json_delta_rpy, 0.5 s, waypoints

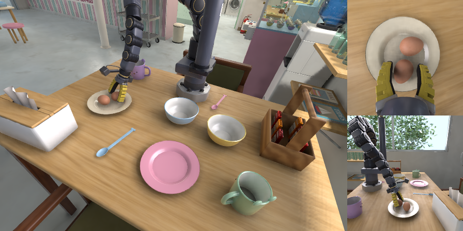R 268 242 37, 25 38 -89, 93 -36 11, 50. Camera -172 687 450, 27 -71 -66, -90 -42 8

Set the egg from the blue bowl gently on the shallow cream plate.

{"arm": {"position": {"x": -4.9, "y": -4.1, "z": 37.0}, "rotation": {"roll": -1.0, "pitch": 1.6, "yaw": -0.4}, "grip": 1.00}}
